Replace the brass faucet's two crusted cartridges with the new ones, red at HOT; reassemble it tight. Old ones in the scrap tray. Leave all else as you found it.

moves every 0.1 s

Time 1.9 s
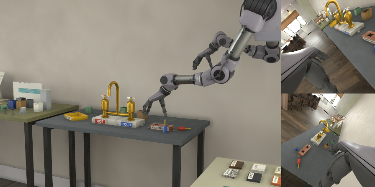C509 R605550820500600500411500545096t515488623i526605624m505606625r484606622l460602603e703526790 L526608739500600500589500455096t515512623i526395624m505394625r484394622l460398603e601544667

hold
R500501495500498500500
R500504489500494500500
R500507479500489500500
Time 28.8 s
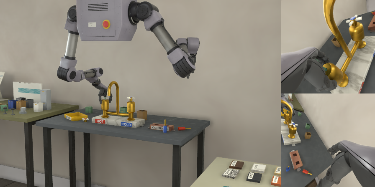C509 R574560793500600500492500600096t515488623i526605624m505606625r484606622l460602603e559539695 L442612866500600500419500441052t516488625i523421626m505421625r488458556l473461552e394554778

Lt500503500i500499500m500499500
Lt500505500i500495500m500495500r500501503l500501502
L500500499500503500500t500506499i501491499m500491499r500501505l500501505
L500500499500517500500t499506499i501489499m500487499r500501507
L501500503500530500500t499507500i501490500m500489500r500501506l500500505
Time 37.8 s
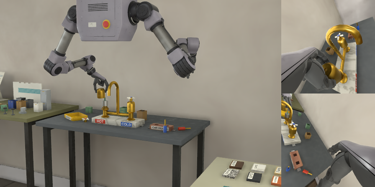C509 R574559794500600500492500600096t515488623i526605624m505606625r484606622l460602603e559539695 L434594860501600501404501473047t514484624i523423625m505422625r488458556l472460551e371544785

L464540475t504470493i499514498
L468537478
L471540480
L475543482
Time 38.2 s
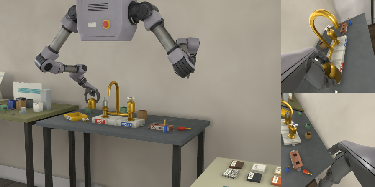C509 R574560793500600500492500600096t515488623i526605624m505606625r484606622l460602603e559539695 L419611850500600500404500473047t515484624i523423625m505421625r488458556l472460551e361539777

L482546487
L488546492
L494540496
L498529498
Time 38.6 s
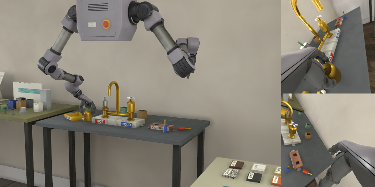C509 R574560793500600500492500600096t515488623i526605624m505606625r484606622l460602603e559539695 L414629846500600500404500473047t515484624i523423625m505421625r488458556l472460551e368543775

L499519500
L500514500
L500507500
L500502500
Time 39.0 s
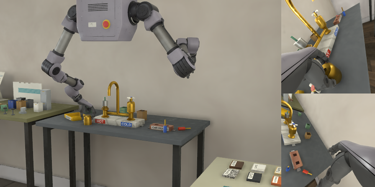C509 R574560794500600500492500600096t515488623i526605624m505606625r484606622l460602603e559539695 L413637846500600500404500473047t515484624i523423625m505421625r488458556l472460551e372546776

hold
hold
L500502499t502485498i499508499m500508499
Lt499500500i500501500m500501500
Lt500501500i500499500m500499500
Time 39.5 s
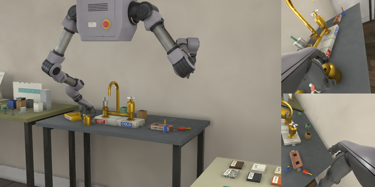C509 R574560794500600500492500600096t515488623i526605624m505606625r484606622l460602603e559539695 L414637846500600500404500473049t515485624i523422625m505420626r488458556l472460551e372546776

hold
Lt501500500i500499500m500499500
Lt501501500i500499500
Lt500505500i500495500m500496500
Lt500509500i501492500m500491499r500502505l500501504
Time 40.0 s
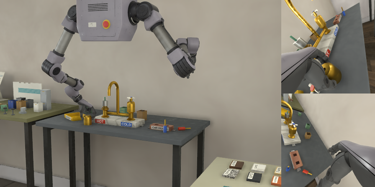C509 R574560793500600500492500600096t515488623i526605624m505606625r484606622l460602603e559539695 L414637846500600500404500473054t515487624i524419625m505418626r488458556l472460551e372546776

Lt500507500r500503506
Lt500503500i500497500m500497500r500502507l500501504
Lm500502500r500500505l500501504
Lr500500504l500501504
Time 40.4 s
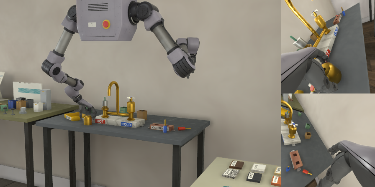C509 R574560793500600500492500600096t515488623i526605624m505606625r484606622l460602603e559539695 L413637846500600500404500473066t515494624i524413625m505412625r489460564l473461556e372546776

L500496500l500501504
L500489500r500500501l500501502
L500479500500502500500
L500468500500506500500
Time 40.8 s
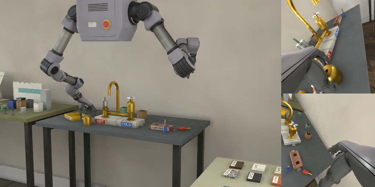C509 R574560793500600500492500600096t515488623i526605624m505606625r484606622l460602603e559539695 L414633846500600500403500474066t515493625i524413625m505413625r489460566l473462559e369544775

L503462502499510500500
L508464505499514500500
L514469510500518500500
L519474514500519500500
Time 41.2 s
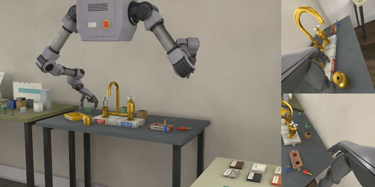C509 R574560793500600500492500600096t515488623i526605624m505606625r484606622l460602603e559539695 L417617848499600501400499495066t515493625i524413625m505413625r489460566l473462559e363540780

L524478517499518499500
L528482520499518499500
L531483522500519500500
L532484522500519500500
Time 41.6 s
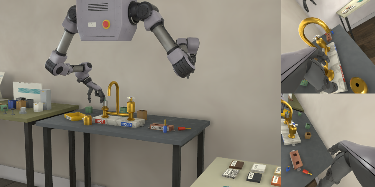C509 R574560793500600500492500600096t515488623i526605624m505606625r484606622l460602603e559539695 L428608857500600500403500523066t515493625i524413625m505413625r489460566l473462559e376546792

L531485521500518500500
L529488520500518501500
L523498516500517501500
L515514510499514500500
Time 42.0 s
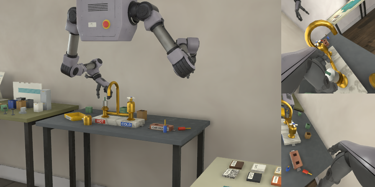C509 R574559794500600500492500600096t515488623i526605624m505606625r484606622l460602603e559539695 L441604865500600500412500548066t515493625i524413625m505413625r489460566l473462559e396549804

L506523504500509500500
L502521501500504500500
L500514500
L499506500
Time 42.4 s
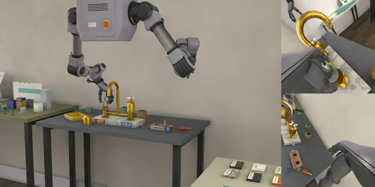C509 R574560793500600500492500600096t515488623i526605624m505606625r484606622l460602603e559539695 L442612866500600499417501556066t515493625i524413625m505413625r489460566l473462559e404549807

hold
hold
L500500500
Lt500497500i500504500m500503500
Lt500496500i500505500m500505500
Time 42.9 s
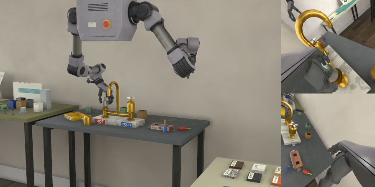C509 R574560793500600500492500600096t515488623i526605624m505606625r484606622l460602603e559539695 L442613866500600500417500555062t515492625i524415625m505415625r489460566l473462559e404549807

Lt500496500i500505500m500505500
Lt500496500i500505500m500505500
Lt500496500i500505500m500505500
Lt500496500i500505500m500505500
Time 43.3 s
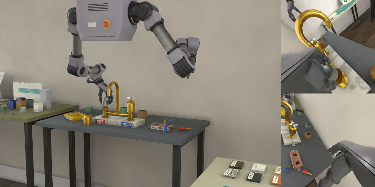C509 R574560793500600500492500600096t515488623i526605624m505606625r484606622l460602603e559539695 L442613866500600500417500555051t515487625i523422625m505421625r489460566l473462559e404549807

Lt500496500i500505500m500505500
Lt500496500i500505500m500505500
Lt500496500i500505500m500504500
Lt500496500i500505500m500504500
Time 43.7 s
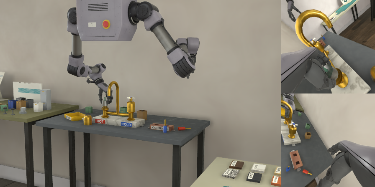C509 R574560793500600500492500600096t515488623i526605624m505606625r484606622l460602603e559539695 L442613866500600500417500555041t515483625i523428625m505427625r489460566l473462559e404549807

Lt500495500i500505500m500504500
Lt500500499i500505500m500504500
Lt500501500i500500499m500505500
Lt501482497i499508498m500506498r500500499l500500499
Lt503464490i499516496m500513495r500500497l500500497
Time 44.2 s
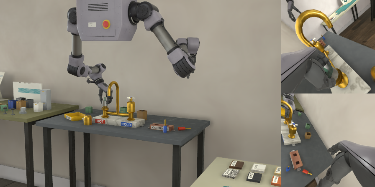C509 R574560793500600500492500600096t515488623i526605624m505606625r484606622l460602603e559539695 L442613866500600500417500555037t515482624i523430625m505431625r489460566l473462559e404549807

Lt504462487i499518495m500515493
L500500500500493500500t504467489i499517495m500514494r500500497
L500500500500481500500t504467489i498518495m500516494r500500497l500500498
L500500500500473500500t505465488i498520494l500500498
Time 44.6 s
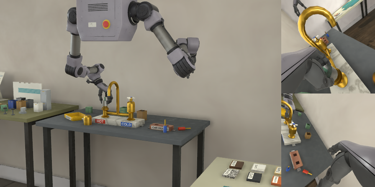C509 R574560793500600500492500600096t515488623i526605624m505606625r484606622l460602603e559539695 L442613866500600499408500539034t510479624i522431625m505430625r489460561l473462555e401550805

L501500501501470500500t509461485i498521493m500520492r500500497l500500498
L501500502501465500500t511457482i498522492m500522490r500499497l500499498
L500500504501456500500t512455481m500523490l500499498
L500500504501450500500t513455481r500499498l500499498
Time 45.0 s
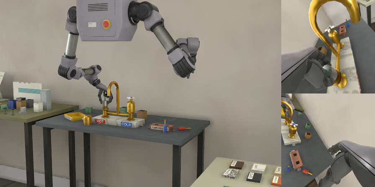C509 R574560793500600500492500600096t515488623i526605624m505606625r484606622l460602603e559539695 L442613866500600499401500483033t513478624i522432625m505430625r488459558l473461553e392552792

L499500503501447501500r500499498l500499498
L499500501501460500500
L499500500501479500500t505456481i498524492r500499499l500499499
hold
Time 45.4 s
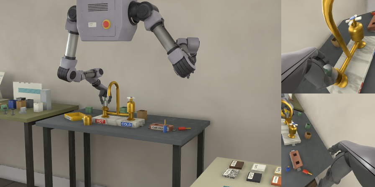C509 R574560793500600500492500600096t515488623i526605624m505606625r484606622l460602603e559539695 L443613866501600500420500441033t516478624i522431625m505430625r488458556l472460551e394554779

hold
L498500500
Lt502476494i499513497m500512496
Lt500501500i500501500m500501500
L498499500i500499500m500499500
hold
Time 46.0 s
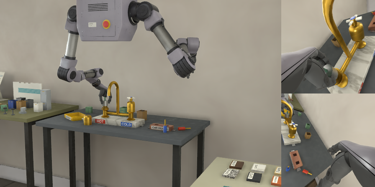C509 R574560793500600500492500600096t515488623i526605624m505606625r484606622l460602603e559539695 L442613866500600500420500440037t516480624i523429626m505428626r488458556l472460551e394554778

Lt500500499
Lt500501500i500500499m500500499
Lt500505500i500497500m500496500
Lt499507500i501492499m500492499r500502505l500501504
L500500500500510500500t499508500i501488500m500489500r500502506
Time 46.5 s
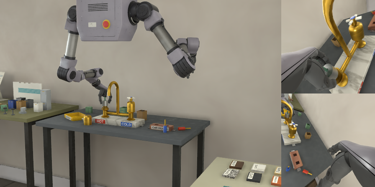C509 R574560793500600500492500600096t515488623i526605624m505606625r484606622l460602603e559539695 L442613866500600500420500441045t516484624i523425625m505423625r488458557l472460552e394554778

L500500500500526500500t499508500i501489500m500489500r500502506l500501505
L505501510500528500500t499509500i501490500m500490500r500500505l500501504
L514502527500516500500t500510500i501491500m500490500r500500504l500501504
L518501521
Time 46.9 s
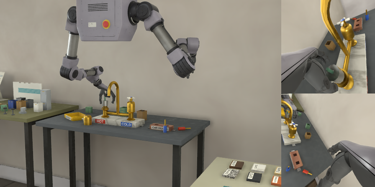C509 R574560793500600500492500600096t515488623i526605624m505606625r484606622l460602603e559539695 L446613873500600500405500468073t515497624i525409625m505408625r489460565l473462558e396553790

L513500496m500497500
L508501477t500501500
L513501476
L522500485t504496501
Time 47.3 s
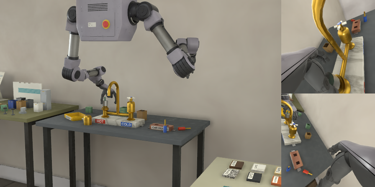C509 R574560793500600500492500600096t515488623i526605624m505606625r484606622l460602603e559539695 L450613866499600500405499469083t514505624i525407625m505407625r489460566l473462559e400555786

L528500495t504494501
L527499508t502492501
L518499522t499491501
L503499528t497492501
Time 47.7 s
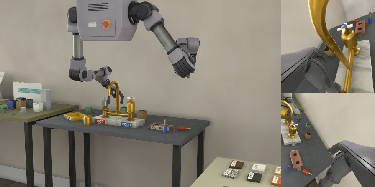C509 R574560793500600500493500600096t515488623i526605624m505606625r484606622l460602603e559539695 L460613870500600500405500468075t521496625i525407625m505407625r489460566l473462559e410555788

L486499527t494496500
L474500515t493501500
L471502498500501500500t493506499
L476504484t497509499
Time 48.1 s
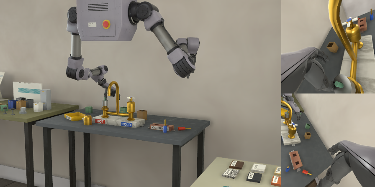C509 R574560794500600500492500600096t515488623i526605624m505606625r484606622l460602603e559539695 L451613875499600501405500469068t510490625i525407625m505407625r489460566l473462559e404554794

L485503476t501512499
L497503474t506510500
L510502476t509505500
L520500486t509500501
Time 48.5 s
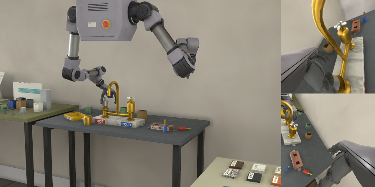C509 R574560793500600500492500600096t515488623i526605624m505606625r484606622l460602603e559539695 L449613867499600500405499469084t510506623i525407625m505407625r489460566l473462559e400555787

L527500495t508496501
L526499508t504493501
L518499522t500492501
L503499528t497492501
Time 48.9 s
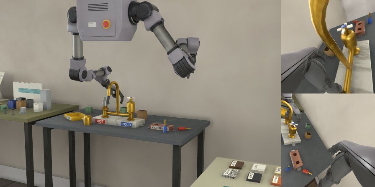C509 R574560793500600500492500600096t515488623i526605624m505606625r484606622l460602603e559539695 L460613870500600500405500468077t524499624i525407625m505407625r489460566l473462559e410555788

L486500527t495495501
L474501515t493500500
L470502499t491507499
L475504483t494512498
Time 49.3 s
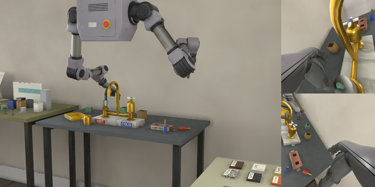C509 R574559794500600500492500600096t515488623i526605624m505606625r484606622l460602603e559539695 L451612876499600501405499469068t511490625i525407625m505407625r489460566l473462559e404554795

L484505474t499514498
L497504473t504511499
L510502478t508505500
L520500486t509501501
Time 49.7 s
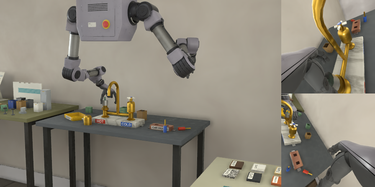C509 R574560793500600500492500600096t515488623i526605624m505606625r484606622l460602603e559539695 L450613866499600500405499469085t512507623i525407625m505407625r489460566l473462559e400555787

L527500494t508497501
L526500507t504493501
L518499522t499492501
L503499528t497494501
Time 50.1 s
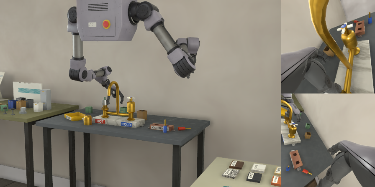C509 R574560793500600500493500600096t515488623i526605624m505606625r484606622l460602603e559539695 L460613870500600500405500468077t522498624i525407625m505407625r489460566l473462559e410555789

L486499526t494497500
L475500514t493501500
L472501498t495506499
L477502484t498508499
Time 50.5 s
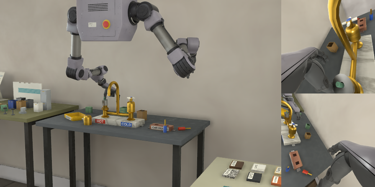C509 R574560794500600500492500600096t515488623i526605624m505606625r484606622l460602603e559539695 L450613875499600500405500469073t510495624i525407625m505407625r489460566l473462559e404554794

L486502477t502508499
L499501476t505504500
L511500480t506500501
L521500487t505498501
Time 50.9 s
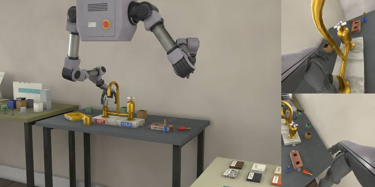C509 R574560793500600500492500600096t515488623i526605624m505606625r484606622l460602603e559539695 L451614866500600500405500469084t515506624i525407625m505407625r489460566l473462559e400555786

L526500496t503495501
L524499509t500493501
L516499522t498492501
L502498528t496495500
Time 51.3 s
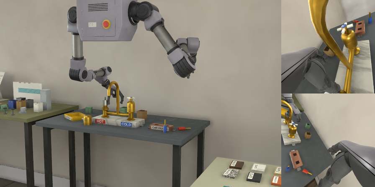C509 R574559793500600500492500600096t515488623i526605624m505606625r484606622l460602603e559539695 L460614870500600500405500468075t520496625i525407625m505407625r489460566l473462559e410555788

L486499526t495498500
L475500513t495502499
L472501498t497506499
L478502484t499508499
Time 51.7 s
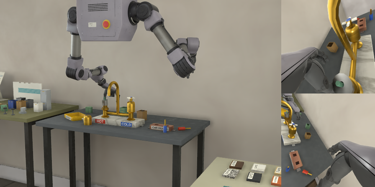C509 R574560794500600500492500600096t515488623i526605624m505606625r484606622l460602603e559539695 L450613875499600500405500469073t510495624i525407625m505407625r489460566l473462559e404554794

L487502477t503508499
L499501477t506504500
L511500480t507500501
L521499487t505497501
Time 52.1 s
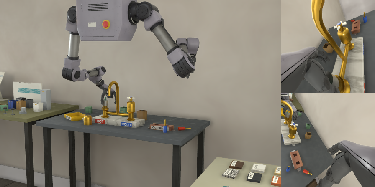C509 R574560793500600500492500600096t515488623i526605624m505606625r484606622l460602603e559539695 L451614866500600500405500469083t516505624i525407625m505407625r489460566l473462559e400555786

L526499496t502495501
L523499510t500494501
L516499522t498494501
L502498528t496496500
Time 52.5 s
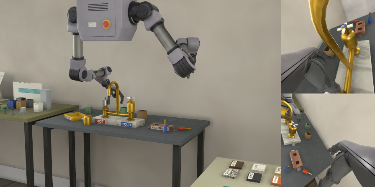C509 R574559793500600500492500600096t515488623i526605624m505606625r484606622l460602603e559539695 L460613870500600500405500468075t520497625i525407625m505407625r489460566l473462559e409555788

L486499526t494499500
L475500514t494502499
L473501497t496506499
L476501485t499507499
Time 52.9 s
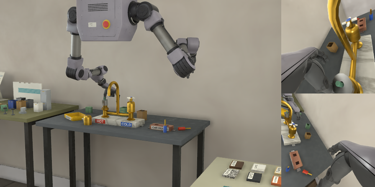C509 R574560794500600500492500600096t515488623i526605624m505606625r484606622l460602603e559539695 L452613876500600500405500469072t511494624i525407625m505407625r489460566l473462559e404554794

L480500481500502500500t503507499
L484497481500503500500t505504500
L485496483500503500500t504502500
L487497487500502500500t502499500
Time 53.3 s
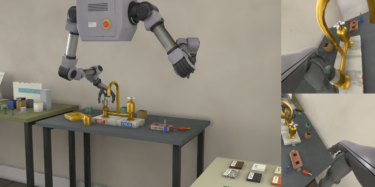C509 R574560793500600500492500600096t515488623i526605624m505606625r484606622l460602603e559539695 L443612867499600500404500473080t515502624i525407625m505407625r489460566l473462559e394553788

L493499493
hold
hold
hold
Lt500494501i500504500m500504500
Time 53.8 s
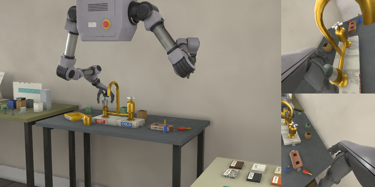C509 R574560793500600500492500600096t515488623i526605624m505606625r484606622l460602603e559539695 L442612866500600500404500473078t515500624i525407625m505407625r489460566l473462559e391553787

Lt500492501i499505500m500505500
Li499505500m500505500
Lt500496500i499505500m500505500
Lt500497500i499505500m500505500
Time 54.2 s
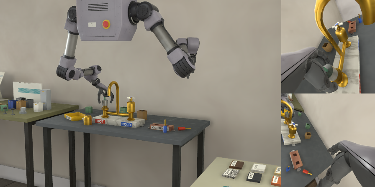C509 R574560793500600500492500600096t515488623i526605624m505606625r484606622l460602603e559539695 L442612866500600500404500473065t515492625i524413625m505412625r489460566l473462559e391553787

Lt500497500i499505500m500505500
Lt500497500i500505500m500505500
Lt500497500i500505500m500505500
Lt500497500i500505500m500505500
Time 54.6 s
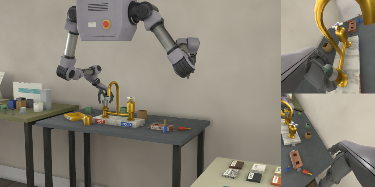C509 R574560793500600500492500600096t515488623i526605624m505606625r484606622l460602603e559539695 L442612866500600500404500473056t515489625i524419625m505418625r489460566l473462559e391553787

Lt500496500i500505500m500505500
Lt500496500i500505500m500505500
Lt500496500i500505500m500505500
Lt500496500i500505500m500505500
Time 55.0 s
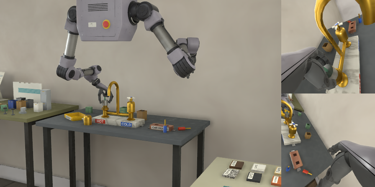C509 R574560793500600500492500600096t515488623i526605624m505606625r484606622l460602603e559539695 L442612866500600500404500473045t515485625i523425625m505424625r489460566l473462559e391553787

Lt500496500i500505500m500505500
Lt500495500i500505500m500505500
Lt500495500i500502500m500499500
Lt500494499i500502499m500502499
Lt501484496i499508498m500508497r500500498l500500498
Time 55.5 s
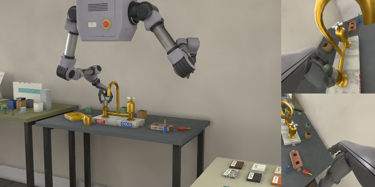C509 R574560793500600500492500600096t515488623i526605624m505606625r484606622l460602603e559539695 L442612866500600500404500473037t515480625i523429625m505428625r489460566l473462559e391553787

Lt502474493i499513497m500514496r500500497
Lt502473492i499515496m500514495l500500497
L500496501t502472492i499515496m500515495r500500497
L500490501i499515496r500500497l500500498
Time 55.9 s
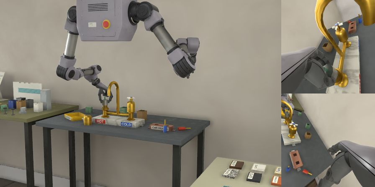C509 R574560793500600500492500600096t515488623i526605624m505606625r484606622l460602603e559539695 L442611866500600500404500473034t515479624i522431625m505430625r489460562l473462556e391552787

L500482501l500500498
L500476501t502471491r500500497l500500498
L500473501
L500472500r500499497l500499498
